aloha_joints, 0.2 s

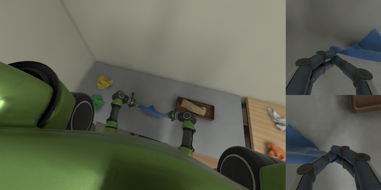R joints 2 -20 101 47 -77 75, 361 -141 912, 18 9 -98, 0 -100 -9, 0, tips 0 -3 146, 12 4 146, -12 7 148. L joints 13 -19 100 46 -86 68, 361 189 912, 17 -9 -98, 1 -100 9, 0, tips 0 6 146, 12 -6 147, -12 -5 147. Torso joints 840. Base. Head 18 66. Camera 89 18 1823, 39 13 -91, 30 -95 0
[0.236, -0.325, 1.745, 0.804, -1.500, 1.192, 0.00, 0.000, 0.006, 0.146, 0.012, -0.006, 0.147, -0.012, -0.005, 0.147, 0.042, -0.347, 1.759, 0.818, -1.353, 1.306, 0.00, 0.000, -0.003, 0.146, 0.012, 0.004, 0.146, -0.012, 0.007, 0.148, 0.840, 0.000, 0.000, 0.000, 0.310, 1.145]

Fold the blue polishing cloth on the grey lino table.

[0.249, -0.355, 1.703, 0.801, -1.454, 1.125, 0.00, 0.000, -0.004, 0.142, 0.012, 0.001, 0.144, -0.012, 0.003, 0.144, 0.042, -0.375, 1.718, 0.825, -1.303, 1.255, 0.00, 0.000, 0.006, 0.141, 0.012, -0.002, 0.143, -0.012, -0.002, 0.144, 0.840, 0.000, 0.000, 0.000, 0.310, 1.145]
